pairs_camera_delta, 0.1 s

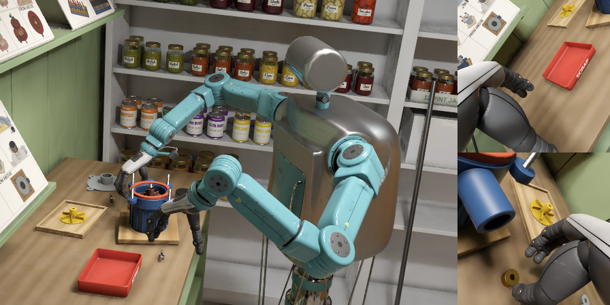R -314 130 1996, -10 93 35, -83 11 -54, 40, tips 15 19 124, 24 73 125, 7 75 125. L -117 200 1368, -9 93 35, 89 24 -39, 96, tips 15 12 123, 21 -106 124, 4 -106 125. Base. Camera 1760, 9 -93 -35

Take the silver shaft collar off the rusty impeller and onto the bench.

R: position x=+8 y=-45 z=-23 rotation rx=-0.5 ry=+3.4 rz=+1.0 grip=-1 thumb thumb_x=+0 thumb_y=+1 thumb_z=+0 index index_x=+0 index_y=+0 index_z=+0 middle middle_x=+0 middle_y=-2 middle_z=+0 | L: position x=+0 y=+0 z=+0 | base forward=+0 left=+0 turn_left=+0.0
